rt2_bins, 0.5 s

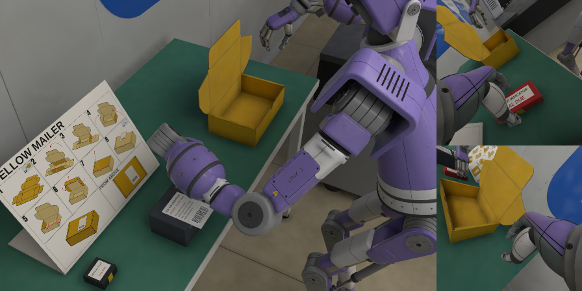R 461 -350 946, 8 7 -99, 77 63 11, 32, tips 15 24 124, 21 70 126, 4 71 125, -13 71 122. L 469 202 840, 0 0 -100, -3 100 0, 70, tips 15 -2 125, 21 -87 125, 4 -87 125, -12 -90 122. Base. Camera -32 990 1821, 34 -64 -69, -88 -47 -1

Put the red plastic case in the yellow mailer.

0 128 128 128 128 128 128 169 128 128 128 128 128 128 128 128 128 128 128 128 122 128 116 128 128 128 107 128 124 128 128 134 128 128 134 128 128 134 128 128 128 128
